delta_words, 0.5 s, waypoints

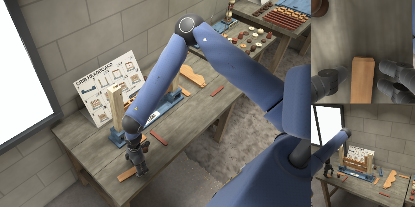R -88 1163 626, 1 100 -2, 57 -2 -82, 44, tips 0 -34 176, 15 33 178, -15 33 178. Base. Camera 1889, 1 74 68, 100 -1 0

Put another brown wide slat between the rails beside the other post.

R down 7 away 1 tipaway 0 open 1t500499501i500500500m500500500 B500500500
